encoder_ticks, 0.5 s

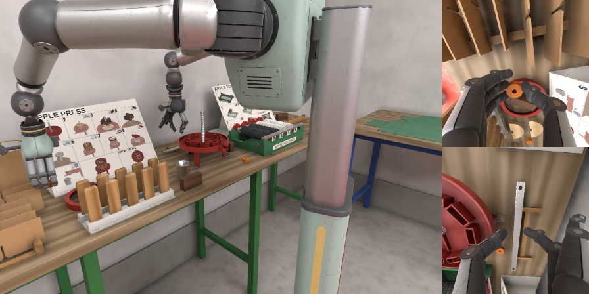R joints 89 42 -109 75 -72 5 136, 596 -334 112, -1 0 -100, 98 -21 -1, 28, tips 0 -23 145, 23 95 136, 0 22 146, -23 102 129. L joints 94 26 -123 60 -64 18 -88, 656 288 113, 0 1 -100, 82 -57 -1, 19, tips 0 18 145, 23 -13 145, 0 -19 147, -23 -17 146. Torso joints 831. Base. Camera -154 772 499, 40 -85 -34, -90 -43 -1
3065,2523,810,2900,1233,2101,3594,28,0,-23,145,23,95,136,0,22,146,-23,102,129,3115,2342,650,2726,1317,2249,1046,19,0,18,145,23,-13,145,0,-19,147,-23,-17,146,831,0,0,2048

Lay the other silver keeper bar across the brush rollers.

3029,2473,827,2832,1246,2094,3673,28,0,-24,145,23,99,131,0,22,146,-23,101,130,3115,2343,651,2727,1317,2249,1046,4,0,9,142,23,-13,145,0,-10,144,-23,-9,143,831,0,0,2048
